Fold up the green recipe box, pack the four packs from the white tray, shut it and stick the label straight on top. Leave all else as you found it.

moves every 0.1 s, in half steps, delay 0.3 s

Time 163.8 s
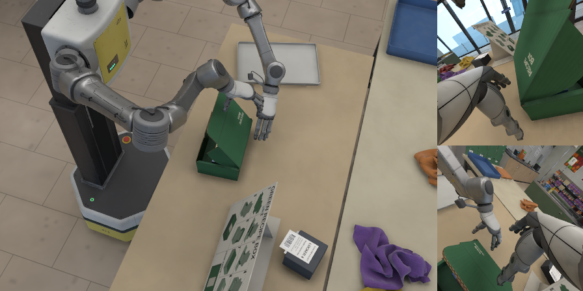C557 R526861532500600499599500510104t509490633i525609636m507613635r488613631e458788453 L547911546479597490500511599104t509510633i525388635m507387635r489387631e521818638

R443550514 L485512494500498500500
R447554514 L488508498
R453558512
R455562510
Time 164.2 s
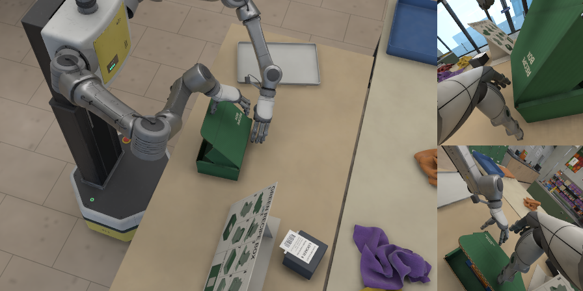C557 R514870535500600499599500511104t509491633i525609636m507613635r488613631e457796452 L544914545479597490500511599104t509510633i525388635m507387635r489387631e521821637

R458562509t500498499e499554502
R465560508
R474560505
R479560505
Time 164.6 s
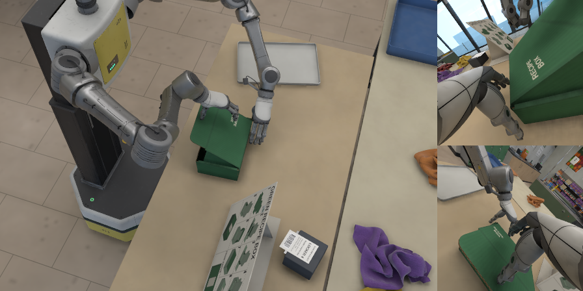C557 R505882538500600500599500511104t509491633i525609636m507613635r488613631e457808452 L543915545479597489499511599104t509510633i525388635m507387635r489387631e521821638

R481558504501500498500
R482554502502500490500t500500499e485560501
R485550501503500482500t500501500e479562498
R487540499504500474500t500503501
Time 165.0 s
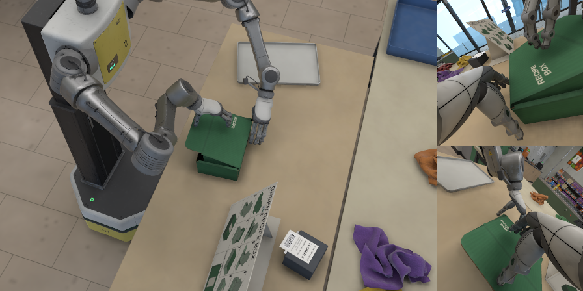C557 R500895539500600499599500511104t509490632i525609636m507613635r488613631e456820453 L543915545479597489499511599104t509510633i525388635m507387635r489387631e521821638

R493530497504500467500t501506502
R495522496504500463500
R500514496504500463500t501505501
R490508498503500471500 L498500499
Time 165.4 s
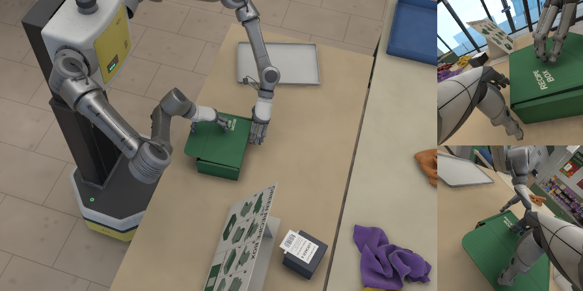C557 R498904539514599501598486511104t509490632i525609636m507613635r488613631e450833452 L543915545479597489499511599104t509510633i525388635m507387635r489387631e521821638

R473502502e482526497
R469486503501508498500e496510500
R474468501502516507500t500501500e505500504
R481454495502522511500e513488505
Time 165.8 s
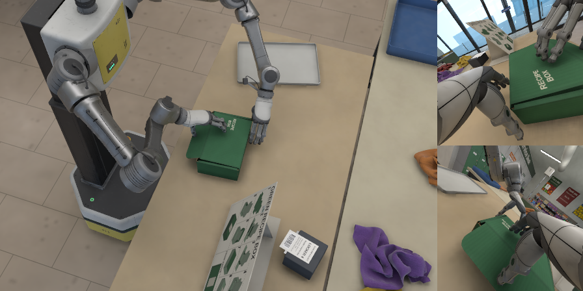C557 R497906539533594503594467511103t509492633i525610636m507613635r488613631e445842451 L543915544479597489499511599104t509510633i525388635m507387635r489387631e521821637

R487448490499524514500t500499500
R491460490498518510500t499496500
R495478496498508506500t499496500
hold
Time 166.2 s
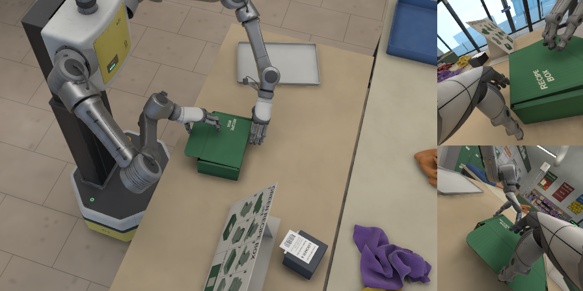C557 R492899538528596501596472499100t510495633i525610636m507613635r488613631e447841452 L543915545479597489499511599104t509510633i525388635m507387635r489387631e521821637

Rt500499500
hold
R498480499
R497458501
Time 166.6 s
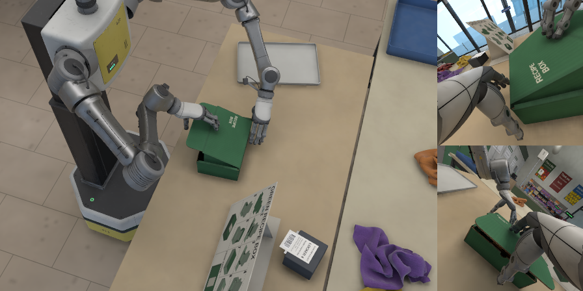C557 R491896537524597498597476494104t509490633i525610636m507613635r488613631e448840452 L543915545479597489499511599104t509510633i525388635m507387635r489387631e521821637

R507450503500496506500e516454491
R519456505500488517500
R535474505499484525500
R542494503500482528500
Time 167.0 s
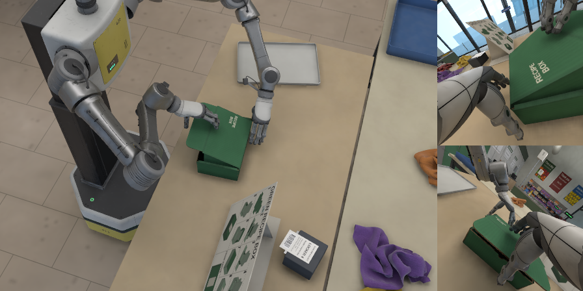C557 R491891537523597498597477494104t509490633i525610636m507613635r488613631e449836452 L543915545479597489499511599104t509510633i525388635m507387635r489387631e521821637

R540510503500484522500
R530522501502488516500
R512534502501492509500e503502503
R496544500e497522503
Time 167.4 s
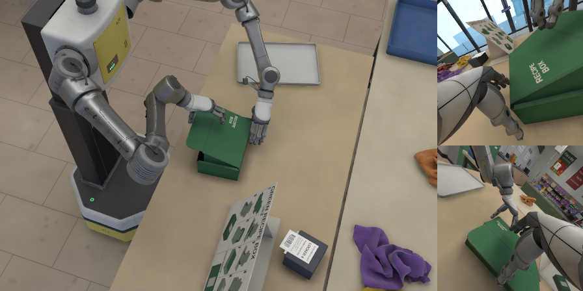C557 R498887538506600499600494506104t509490633i525610636m507613635r488613631e453824451 L543915545479597489499511599104t509510633i525388635m507387635r489387631e521821637

R487550501501500496500e489540502
R487552501502500494500
R489546500501500487500
R489540500502500477500
